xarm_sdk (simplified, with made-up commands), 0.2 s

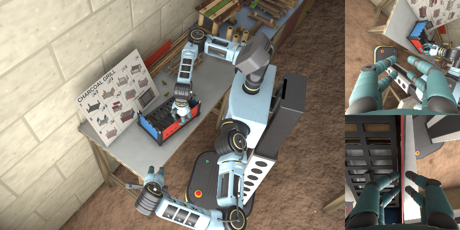R 321 27 900, -3 1 -100, -87 48 3, 10, tips 19 -13 131, 19 13 131, -19 13 131, -19 -13 131. L 301 433 1100, 13 -63 -77, 14 -75 64, 20, tips 19 18 131, 19 -18 131, -19 -18 131, -19 18 131. Base. Camera 141 840 2157, 15 -54 -83, -95 -31 3
right.set_servo_cartesian([320.8, 27.2, 900.3, 178.3, -0.2, -118.9])
right.set_gripper_position(79)
right.move_thumb(18.8, -13.1, 130.7)
right.move_index(18.6, 13.4, 131.1)
right.move_middle(-18.6, 13.2, 131.1)
right.move_ring(-18.6, -13.0, 130.9)
left.set_servo_cartesian([301.4, 433.2, 1099.9, 140.1, -0.2, 11.0])
left.set_gripper_position(150)
left.move_thumb(18.6, 17.6, 131.4)
left.move_index(18.6, -18.3, 131.1)
left.move_middle(-18.6, -17.7, 131.0)
left.move_ring(-18.6, 17.7, 131.0)
base.move(0.0, 0.0, 0.0)

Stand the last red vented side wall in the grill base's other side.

right.set_servo_cartesian([321.5, 26.8, 900.9, 178.3, -0.2, -118.9])
right.set_gripper_position(97)
right.move_thumb(18.8, -14.3, 130.7)
right.move_index(18.6, 14.8, 131.2)
right.move_middle(-18.6, 14.6, 131.1)
right.move_ring(-18.6, -15.4, 130.8)
left.set_servo_cartesian([301.6, 433.1, 1100.0, 140.2, -0.2, 11.0])
left.set_gripper_position(153)
left.move_index(18.6, -18.4, 130.8)
left.move_middle(-18.6, -18.0, 131.1)
left.move_ring(-18.6, 18.0, 131.1)
base.move(0.1, 0.1, 0.0)
